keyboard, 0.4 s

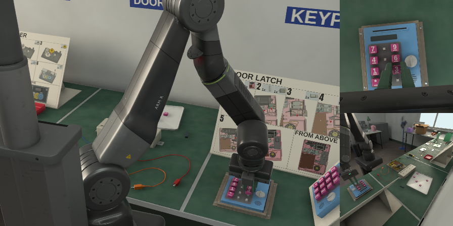R 238 729 898, 13 93 36, 93 0 -36, 16. Base. Camera 1562, 0 48 88, 100 -1 0

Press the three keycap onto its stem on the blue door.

> f8 w1 x16
